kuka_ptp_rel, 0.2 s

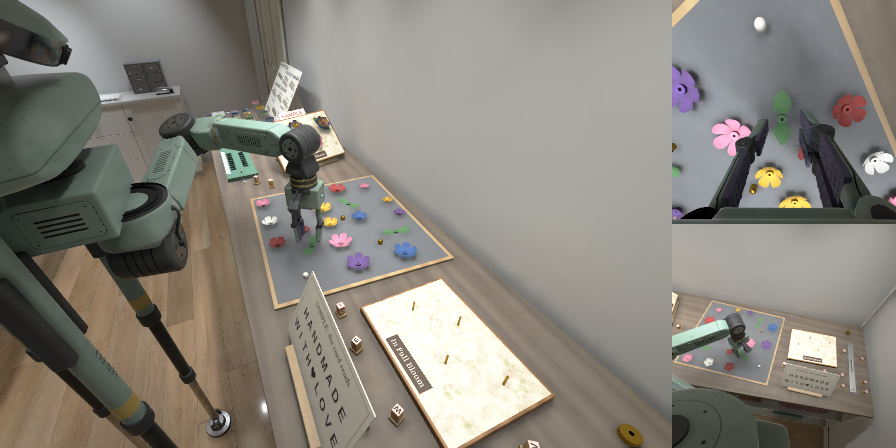R joints -80 104 74 131 69 93 74, 562 68 912, 0 0 -100, -80 61 0, 40. Torso joints 617. Base. Camera 397 -567 1406, 29 76 -58, 92 -38 -4

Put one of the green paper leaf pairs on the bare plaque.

PTP_REL {A1 0.01, A2 -0.77, A3 1.75, A4 0.76, A5 1.72, A6 -0.97, A7 -0.26}
